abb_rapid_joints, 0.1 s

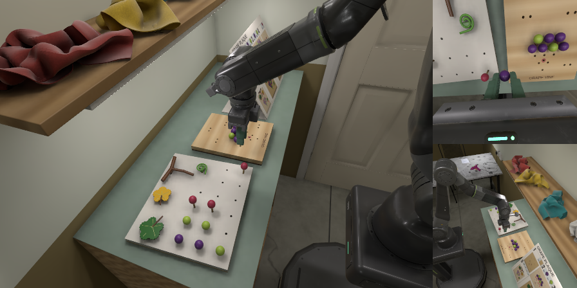R joints 5 31 93 1 55 -7, 504 -100 115, 0 1 -100, 3 -100 -1, 20. Torso joints 472. Base. Camera 356 394 583, 31 -66 -69, -93 -37 -6
MoveAbsJ [4.8,31.5,93.1,0.6,55.4,-7.1], vmax, fine, tool0;
g_MoveTo 19.8;
Set_torso [471.7];
Set_base [0.0,0.0,0.0];

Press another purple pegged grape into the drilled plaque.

MoveAbsJ [10.7,34.1,89.2,0.0,56.9,-12.2], vmax, fine, tool0;
g_MoveTo 0.3;
Set_base [-0.1,-0.1,0.0];
